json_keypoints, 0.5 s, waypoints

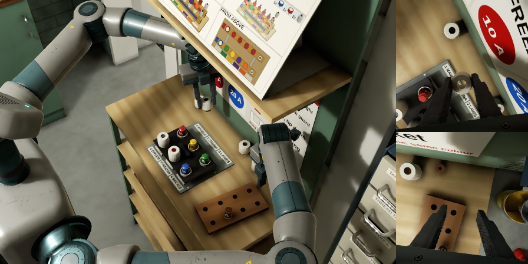R 627 -245 91, 9 0 -100, -5 -100 0, 56. L 673 119 127, 10 -5 -99, 91 -39 11, 37. Base. Camera 54 -696 1202, 37 52 -77, 81 -59 -1
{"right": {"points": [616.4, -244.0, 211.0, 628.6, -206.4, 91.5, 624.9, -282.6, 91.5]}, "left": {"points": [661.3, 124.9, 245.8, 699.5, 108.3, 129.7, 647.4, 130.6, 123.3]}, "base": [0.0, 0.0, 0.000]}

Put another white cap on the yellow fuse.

{"right": {"points": [616.3, -243.8, 211.1, 628.5, -206.3, 91.6, 624.8, -282.4, 91.6]}, "left": {"points": [635.3, 108.0, 246.1, 659.1, 113.5, 126.3, 623.4, 82.7, 127.1]}, "base": [0.1, 0.1, 0.000]}
